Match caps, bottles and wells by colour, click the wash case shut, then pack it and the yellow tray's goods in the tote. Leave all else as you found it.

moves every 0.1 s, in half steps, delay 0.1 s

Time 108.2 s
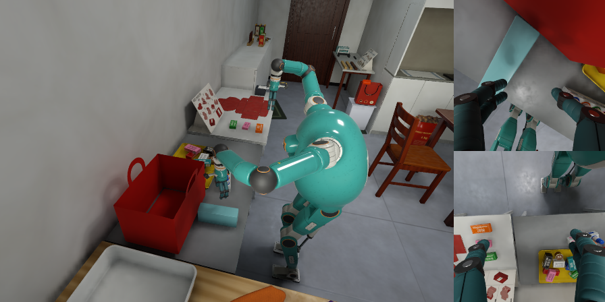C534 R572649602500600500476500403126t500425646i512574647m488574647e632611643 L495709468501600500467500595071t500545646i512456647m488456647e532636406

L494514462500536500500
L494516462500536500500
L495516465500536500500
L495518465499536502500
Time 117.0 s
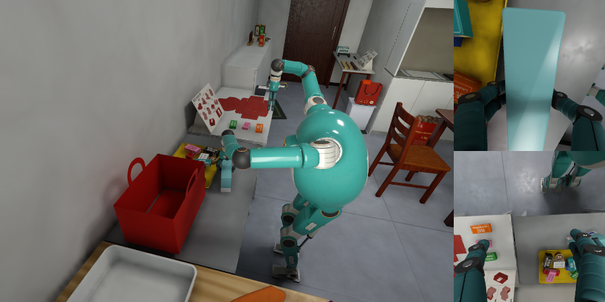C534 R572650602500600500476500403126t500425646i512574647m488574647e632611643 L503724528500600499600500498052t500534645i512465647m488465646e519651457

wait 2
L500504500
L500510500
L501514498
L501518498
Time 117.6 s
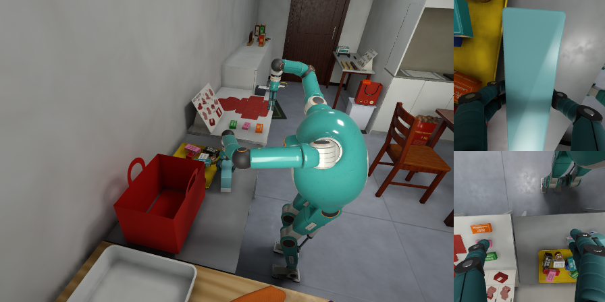C534 R572649602500600500476500403126t500425646i512574647m488574647e632611643 L503724528500600499600500498051t500534645i512465646m488465646e519651457

L501522498
L501524498
hold
hold
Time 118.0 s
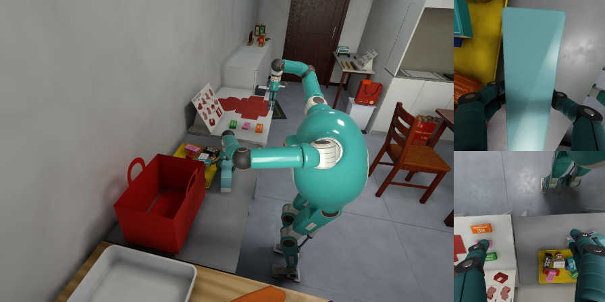C534 R573649602500600500476500403126t500425646i512574647m488574647e632611643 L503725528499600500600501498051t500534644i512465646m488465646e519651457

hold
L509492489498506499500
L516464480500512500500
L522430469502518501500
L528408461502522501500
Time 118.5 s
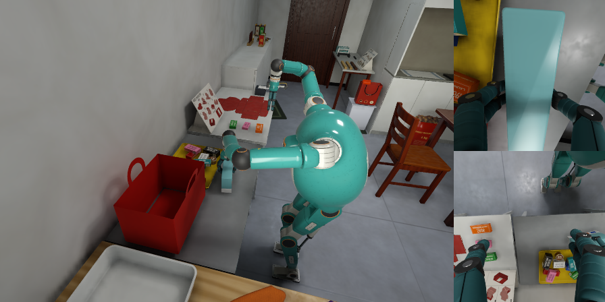C534 R572650602501600500476500403126t500425646i512574647m488574647e632612643 L505723526500600499600500494051t500534645i512465647m488465646e518650454

L534406458500526500500
L534410458498528499500
L532410457498530499500
L532412457498530499500
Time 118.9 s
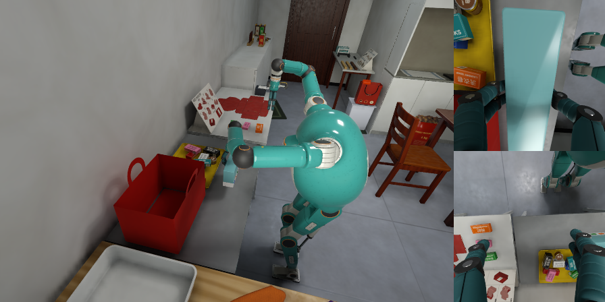C534 R572649602500600500476500403126t500425646i512574647m488574647e632611643 L512703517499600500597501475051t500534645i512465647m488465646e518638443

L534412458500532500500
L534414458500532500500
L532414457498530499500
L531418458498528499500e520454462
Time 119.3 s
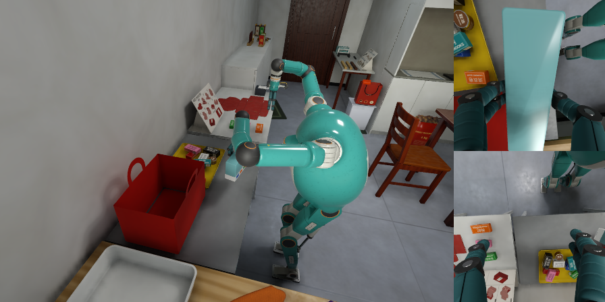C534 R572649602500600500476500403126t500425646i512574647m488574647e632611643 L519684507498600500588501452051t500534645i512465647m488465646e521628433

L526432467500522500500e518462468
L519450477500516500500e513474480
L510474488500508497500e506488492
Le502494497
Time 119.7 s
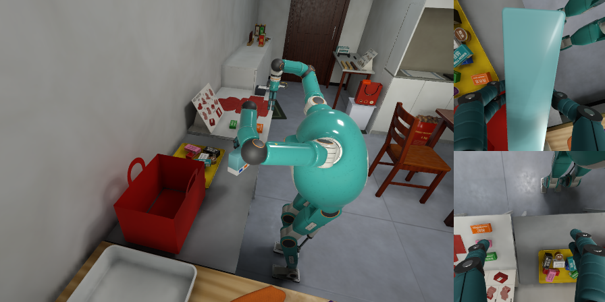C534 R572649602500600500476500403126t500425646i512574647m488574647e632611643 L525670499499600500578501438051t500534645i512465647m488465647e525620425

L499500502498500499500
L499498502
hold
hold
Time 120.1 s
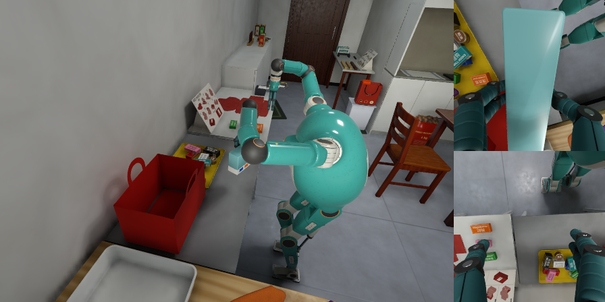C534 R572649602500600500476500403126t500425646i512574647m488574647e632611643 L526669499500600500578500437051t500534645i512465647m488465646e525619425

B501501501
B505504505
B511509511
B517515518
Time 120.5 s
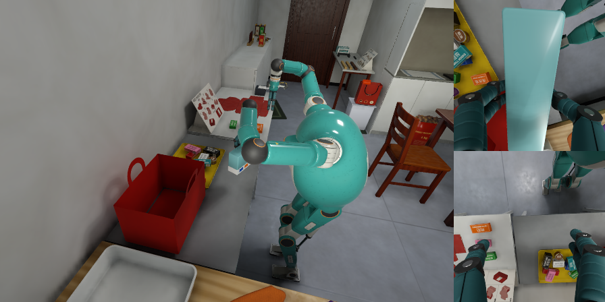C534 R571649602500600500476500403126t500425646i512574647m488574647e630611642 L525668498499600500578500437051t500534645i512465647m488465647e525619424

B523521524
B528526529
B533530533
B536533537
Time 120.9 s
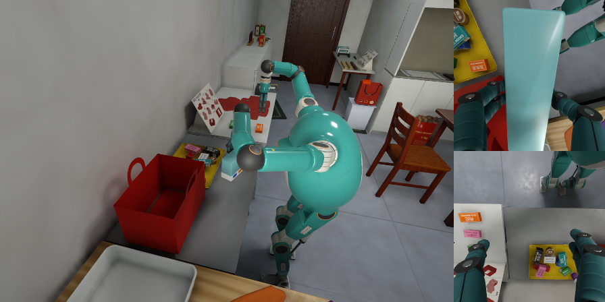C534 R553649592500600500483500401126t500425646i512574647m488574647e610611636 L514669485499600500582500443051t500534645i512465647m488465646e519619412

B538535540
B539536541
B539537542
B539537541
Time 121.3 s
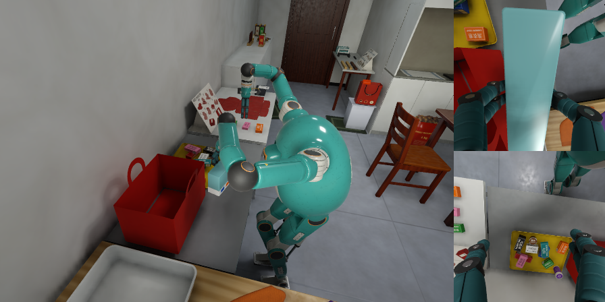C534 R524649571500600500495500400126t500425646i512574647m488574647e574611622 L498669461500600500588500453051t500534645i512465647m488465646e512619388

B537535539
B534532536
B531529533
B527525529
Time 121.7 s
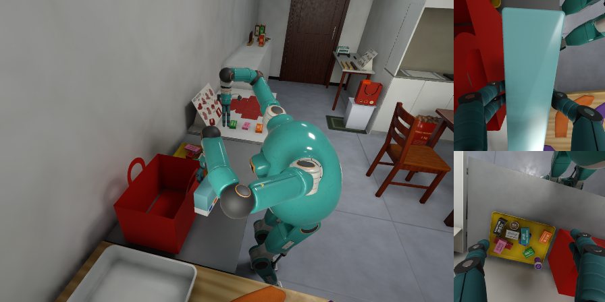C534 R497649546500600500507500400126t500425646i512574647m488574647e541611603 L485669433500600500593500464051t500534645i512465647m488465646e508619363

B523520523
B517515517
B511509511
L505496504 B504504505
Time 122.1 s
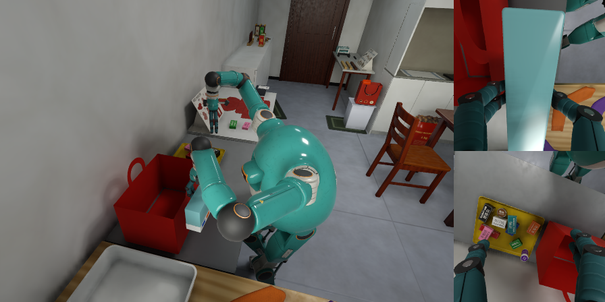C534 R482649529500600500515500401126t500425646i512574647m488574647e522611590 L478669416500600500596500471051t500534645i512465647m488465646e506619348

hold
hold
hold
hold
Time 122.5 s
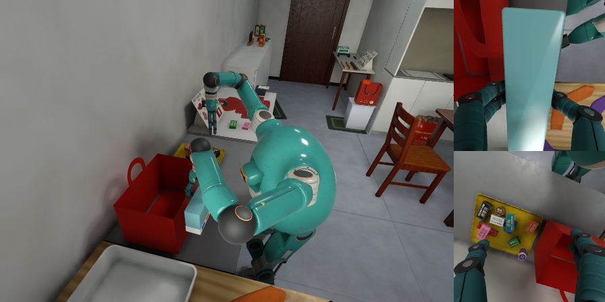C534 R481649528500600500515500401126t500425646i512574647m488574647e520611588 L479669415500600500596500472051t500534645i512465647m488465646e507619347

hold
hold
hold
L500484500
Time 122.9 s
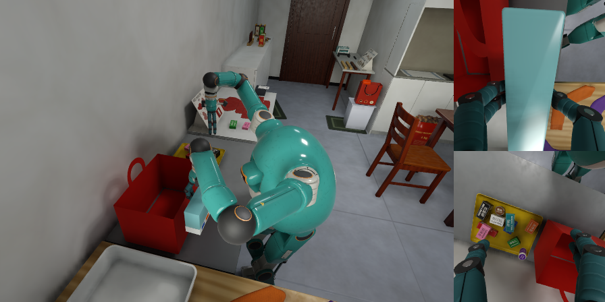C534 R481649528500600500515500401126t500425646i512574647m488574647e520611588 L478669415500600500596500472051t500534645i512465647m488465646e506620347

L500466500500498500500
L504442501500494500500
L507422503500488500500
L509404505499484502500
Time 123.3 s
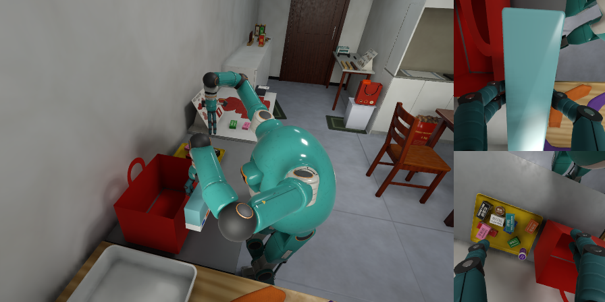C534 R481649528500600500515500401126t500425646i512574647m488574647e520611588 L479662415500600500597500474051t500534645i512465647m488465646e507616347

L508396506499482502500e509446517
L496396512500478500500e513432526
L478406518500472500500e510430536
L449428528500468500500e496438553
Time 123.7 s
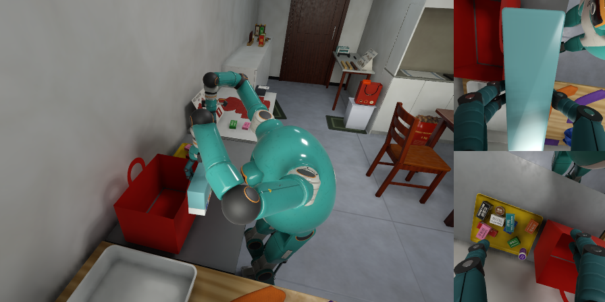C534 R481649528500600500515500401126t500425646i512574647m488574647e520612588 L479641416499600500599501488051t500534645i512465647m488465646e509604352

L422452537500468500500e479456568
L406478540500468503500e465480572
L402496539500470503500e458498574
L402510537499472502500e456510577
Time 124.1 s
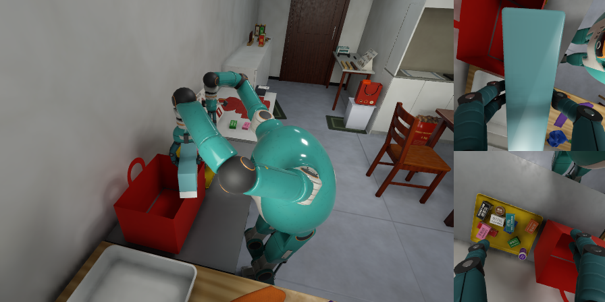C534 R481649528500600500515500401126t500425646i512574647m488574647e520611588 L464629424499600500599501513051t500534645i512465647m488465646e505595366

L402516537500474503500e458514582
L406530535502472501500e461522581
L410544533502470501500e465526582
L418564526499468502500
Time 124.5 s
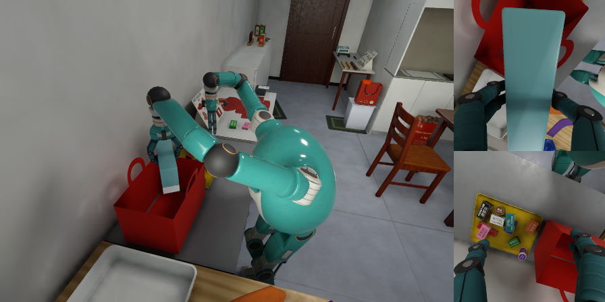C534 R481649528500600500515500401126t500425646i512574647m488574647e520612588 L443633432499600500594501534051t500534645i512465647m488465647e495598384

L428576519499466502500
L443586513502464501500
L457594509502464501500
L470602502499466502500
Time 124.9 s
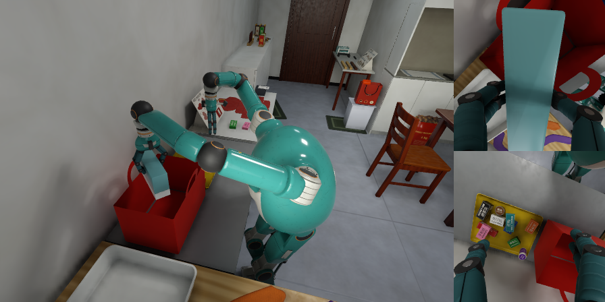C534 R481649528500600500515500401126t500425646i512574647m488574647e520612588 L427649437499600500582501557051t500534645i512465647m488465646e489607398

L481604498500466500500
L491604495500468500500
L498602493500470500500
L502602491502470501500
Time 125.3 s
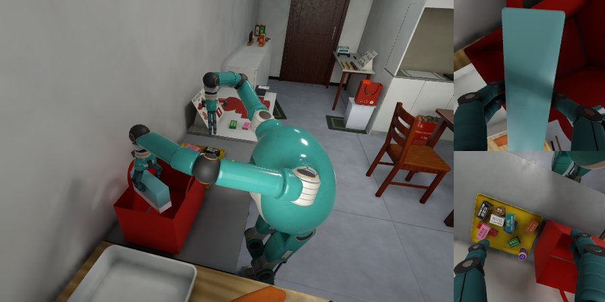C534 R481649528500600500515500401126t500425646i512574647m488574647e520612588 L422672437500600499565501576051t500534645i512465647m488465646e485619398

L503602490502470501500
L503602490500470500500
L503600493500472500500
L503602493500474500500
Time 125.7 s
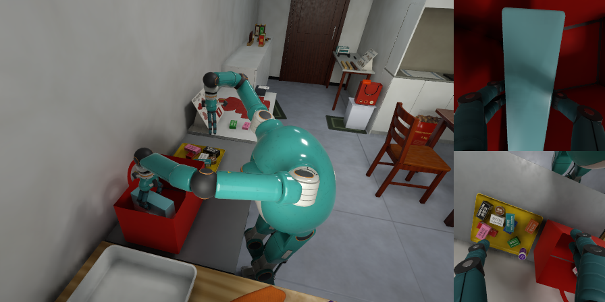C534 R481649528500600500515500401126t500425646i512574647m488574647e520612588 L422696434500600499545501589051t500534645i512465647m488465646e484630393

L505600491500474500500
L503584493500480500500
L502564497500486500500
L500544497500492500500
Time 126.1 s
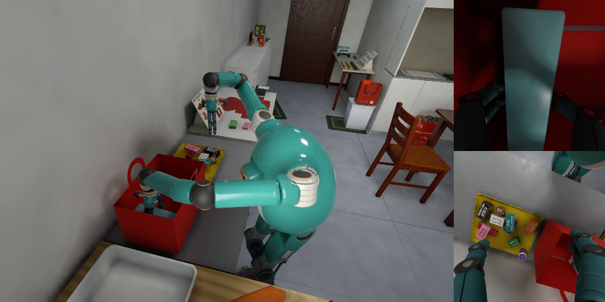C534 R481649528500600500515500401126t500425646i512574647m488574647e520612588 L423718433500600499528501596051t500534645i512465647m488465646e483642393

L500528500
L500512500
hold
hold
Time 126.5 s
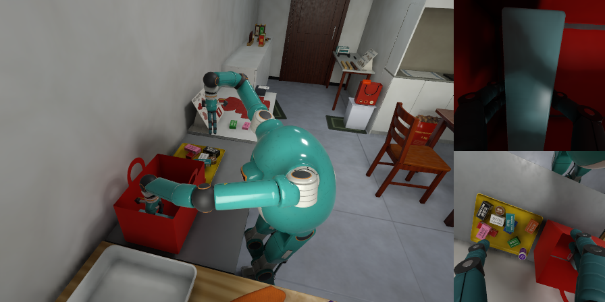C534 R481649528500600500515500401126t500425646i512574647m488574647e520611588 L423724432500600499525501597051t500534645i512465647m488465646e483646395

hold
L501504498t500475493i500521495m500521495
L503500500500500500500t500491498i500507499m500507499
L502498501t500501500i500499500m500499500
Lt500502500i500498500m500498500
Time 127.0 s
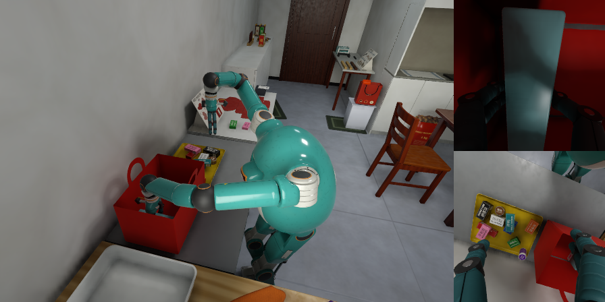C534 R481650528500600500515500401126t500425646i512574647m488574647e520612588 L423724432500600499525501597052t500534645i512464647m488464646e483646394

Lt500503500i500497500m500497500
Lt500503500i500496500m500496500
Lt500507500i500495500m500495500
Lt500505501m500497500
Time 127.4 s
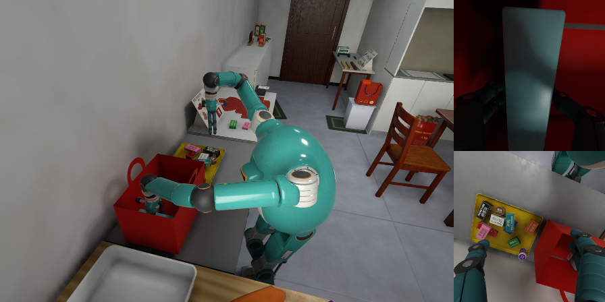C534 R481649528500600500515500401126t500425646i512574647m488574647e520612588 L423724433500600499525501597059t500538645i512461647m488461647e483646394

Li500498500m500498500
R496506502500502500500t500506500i500494500m500494500 L500496500
R485522506500510500500t500512500i500488500m500488500 L500484500
R472542513500518500500t500511500i500489500m500489500 L500464500
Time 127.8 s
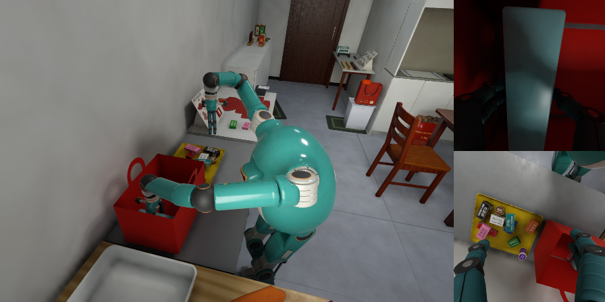C534 R481650528500600500515500401126t500427646i512572647m488572647e520612588 L423724432500600499525501597067t500543646i512458647m488458647e483646394

R458560518500526500500t500509499i500490499m500490499 L500442500
R450574521500532500500t500507500i500489500m500489500 L502424504
R447578522499534502500t500506500i500489500m500489500 L505410504
R446578523500534503500t500506500i500488500m500488500 L505402504
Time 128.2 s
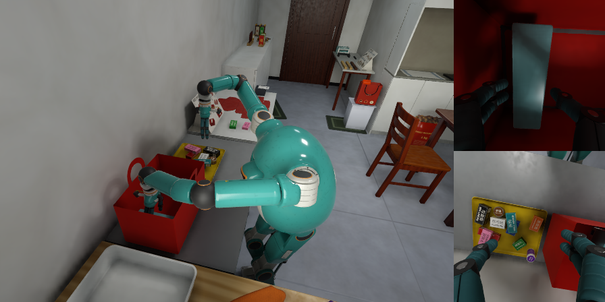C534 R472663532501600500496500400100t500440646i512557647m488557647e519614589 L423712433500600499525501597067t500543646i512458647m488458647e483639392

R446576523500534503500t500507500i500489500m500489500 L507400503
R446578523500534500500t500507500i500496500m500496500 L518404494501500498500
R446580523500534500500t500508500i500496500m500496500 L531414474
R445580520500534503500t500508500 L545430454
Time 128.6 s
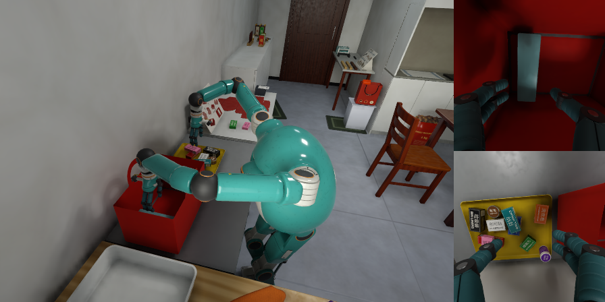C534 R460680537501600500470500405080t500448646i512545647m488545647e515618588 L426690433500600500525500597067t500543646i512458647m488458647e485626388

R447578522500534503500i500492499m500492499 L557452438
R447576522499534502500t500498500i500499500m500499500e465520490 L563472428
R446578523499534502500t500501500i500498500m500498500 L566488424501500498500
R444578522502534501500i500502500m500502500 L565496422
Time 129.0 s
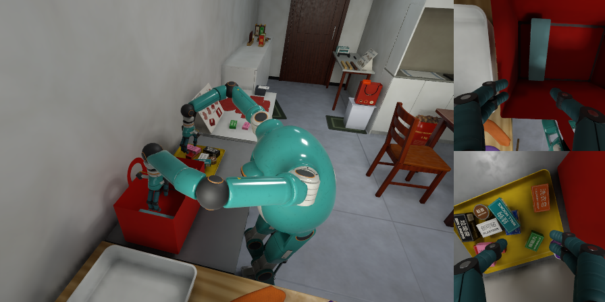C534 R449698542501600500446500416069t500454646i512540646m488540646e507623586 L438679420500600500525500597067t500543646i512458647m488458647e492618369

R446580523500534500500t500503500 L565502422
R446580523499534502500 L565506422e562490422
R448580523500532503500i500501500m500501500 L564508423
R454578519502528501500 L565510422
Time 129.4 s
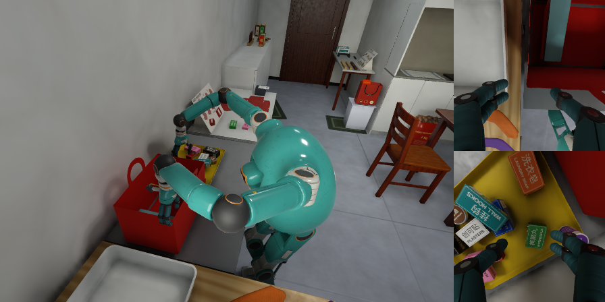C534 R436716547501600499426500433069t500456646i512542646m488542646e498632582 L452679403500600500524500597067t500543646i512458647m488458647e505616350

R467568512500520500500 L565512422
R482550506500512503500 L564512423
R493528502 L564514423
R499508502 L566518424
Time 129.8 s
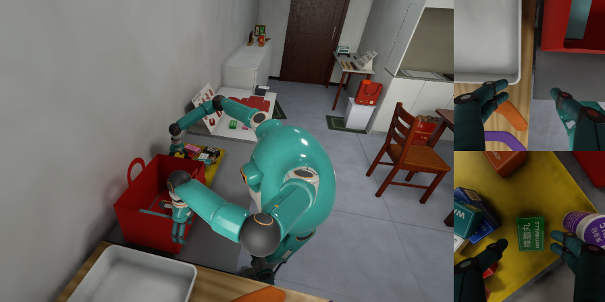C534 R429731550500600500416500445069t500456646i512542646m488542646e492640577 L467682386500600501525499597067t500543646i512458647m488458647e521616335

R500502500500500500500 L566524427e585500461
L560526435e578500470
R500500500 L547522451e563502479
L532516467
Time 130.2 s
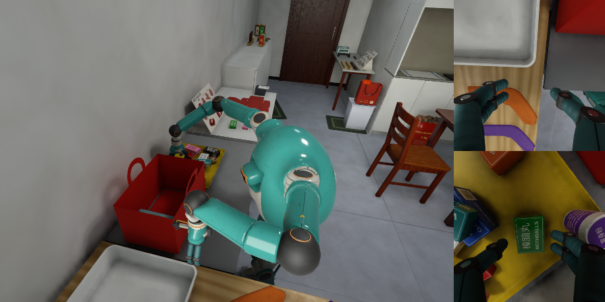C534 R429732550500600500416500446069t500456646i512542646m488542646e491641577 L481686370500600501524499597067t500543646i512458647m488458647e540617326

L514506486499500502500
L502502497
hold
hold
